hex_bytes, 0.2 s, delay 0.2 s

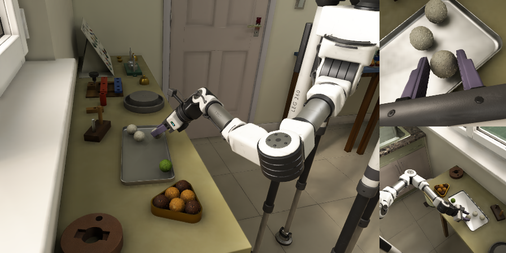R -86 506 892, -70 67 23, 32 1 95, 39. Camera 1352, 3 48 88, 100 -6 0

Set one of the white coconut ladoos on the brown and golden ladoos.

7F466368186F80179EA88
